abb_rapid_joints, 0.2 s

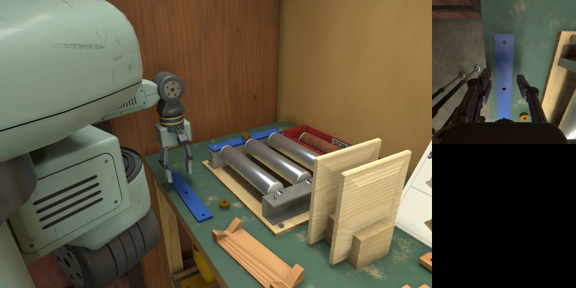R joints -97 98 81 115 79 95 91, 569 273 43, 0 0 -100, 94 -34 0, 52. Torso joints 610. Base. Camera 104 -343 477, 65 64 -42, 68 -73 -6
MoveAbsJ [-96.7,97.7,80.8,114.8,79.2,95.0,90.9], vmax, fine, tool0;
g_MoveTo 51.9;
Set_torso [610.3];
Set_base [0.0,0.0,0.0];

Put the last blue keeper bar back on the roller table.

MoveAbsJ [-96.7,97.0,81.8,115.3,80.3,94.3,90.7], vmax, fine, tool0;
